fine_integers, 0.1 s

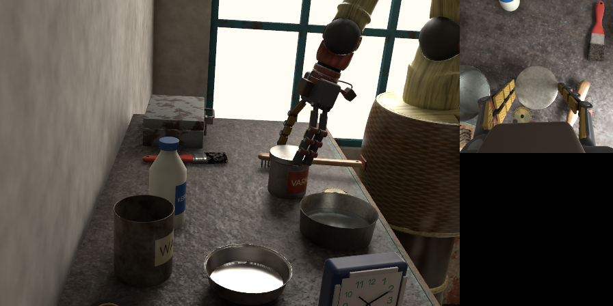R 471 300 108, 31 9 -95, 30 -95 1, 99. Camera 701 1503 561, -6 -93 -36, -100 4 7
47066,29961,10791,-30217,-4741,-5060,9872

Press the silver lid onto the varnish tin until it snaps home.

47059,29984,10013,-30200,-4741,-5089,8496
